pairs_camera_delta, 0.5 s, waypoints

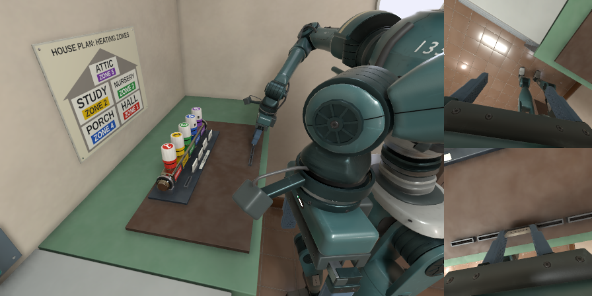R 135 -41 938, -26 78 57, 21 -53 82, 45. L 106 144 301, 0 84 54, -7 -54 84, 110. Base. Camera 520, 0 -84 -54

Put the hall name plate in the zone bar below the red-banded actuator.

R: position x=-7 y=-21 z=-21 rotation rx=+0.0 ry=+0.4 rz=+0.3 grip=-10 | L: position x=+0 y=+0 z=+0 | base forward=+0 left=+0 turn_left=+0.0
